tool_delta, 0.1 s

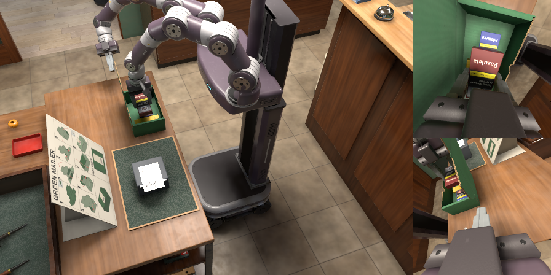R -431 1138 1321, 22 56 -80, -98 13 -18, 0. L -275 1160 1129, 1 100 -1, 94 -1 33, 56. Base. Camera 1270, 0 78 63, 100 0 0

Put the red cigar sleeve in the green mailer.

R500500500 L506498544500501502490 B500500500
